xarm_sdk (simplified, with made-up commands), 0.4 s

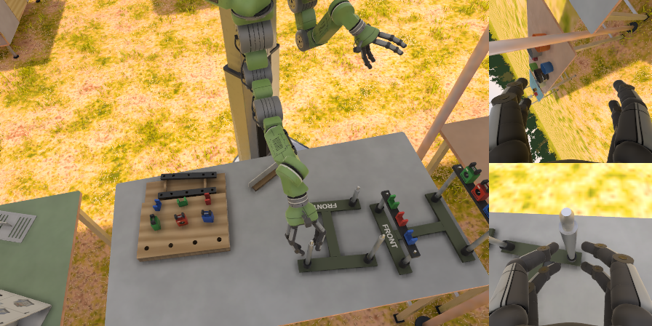R 586 -578 138, 52 -35 -78, -57 -82 -2, 34, tips 19 -25 146, 18 25 146, -18 25 146, -18 -25 146. L 406 195 283, 73 26 -63, -66 3 -75, 126, tips 18 74 147, 18 -74 147, -18 -74 147, -18 74 147. Base. Camera 748 -938 1139, -43 39 -81, 76 65 -9
right.set_servo_cartesian([585.6, -577.8, 138.0, -178.7, -38.6, -35.8])
right.set_gripper_position(226)
right.move_thumb(18.6, -24.9, 146.4)
right.move_index(18.4, 24.6, 146.3)
right.move_middle(-18.4, 24.6, 146.3)
right.move_ring(-18.4, -24.6, 146.4)
left.set_servo_cartesian([406.4, 194.6, 282.7, -130.0, 11.3, -79.9])
left.set_gripper_position(850)
left.move_thumb(18.4, 74.0, 146.6)
left.move_index(18.4, -74.1, 146.5)
left.move_middle(-18.4, -74.1, 146.5)
left.move_ring(-18.4, 74.1, 146.5)
base.move(0.0, 0.0, 0.0)

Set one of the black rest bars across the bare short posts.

right.set_servo_cartesian([559.6, -567.9, 163.0, -178.8, -37.8, -34.1])
right.set_gripper_position(228)
right.move_thumb(18.6, -24.8, 146.4)
right.move_index(18.4, 25.8, 146.4)
right.move_middle(-18.4, 25.2, 146.8)
right.move_ring(-18.4, -24.9, 146.3)
left.set_servo_cartesian([406.2, 194.7, 282.7, -129.9, 11.3, -79.9])
base.move(0.0, -0.1, 0.0)
